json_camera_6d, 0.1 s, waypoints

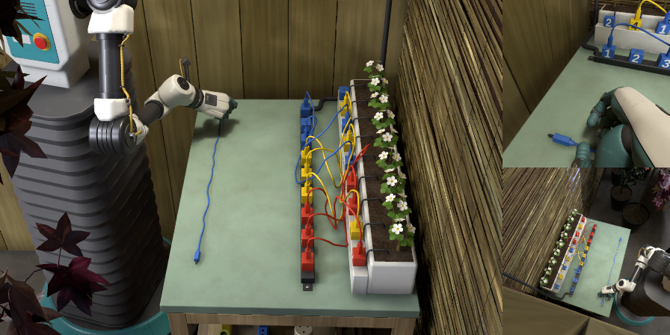R -97 -179 2062, 7 27 96, 100 1 -7, 12, tips 17 28 106, 17 67 108, 6 43 74, -10 40 66, -22 39 60. Base. Camera 1242, -4 -76 -65
{"arm": {"position": [-0.097, -0.179, 2.062], "rotation": [0.033, -0.963, 0.266, 0.997, 0.014, -0.073], "gripper": 0.012, "thumb": [0.017, 0.028, 0.106], "index": [0.017, 0.067, 0.108], "middle": [0.006, 0.043, 0.074], "ring": [-0.010, 0.040, 0.066], "little": [-0.022, 0.039, 0.060]}, "base": [0.000, 0.000, 0.000]}

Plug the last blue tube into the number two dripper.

{"arm": {"position": [-0.095, -0.178, 2.083], "rotation": [0.028, -0.962, 0.272, 0.997, 0.009, -0.072], "gripper": 0.013, "thumb": [0.017, 0.027, 0.106], "index": [0.017, 0.067, 0.108], "middle": [0.006, 0.044, 0.073], "ring": [-0.010, 0.040, 0.065], "little": [-0.021, 0.040, 0.059]}, "base": [0.001, 0.000, 0.000]}
